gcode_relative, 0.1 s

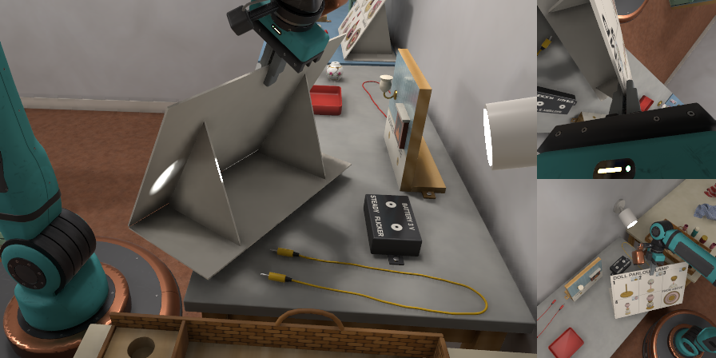R 504 14 274, -29 45 -85, -71 49 50, 3. Camera 551 -657 515, -6 84 -54, 100 7 0

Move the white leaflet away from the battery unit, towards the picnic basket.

G91 G1 X-8.6 Y-10.5 Z-4.3 A0.0 B-0.3 C-3.6 S0.4
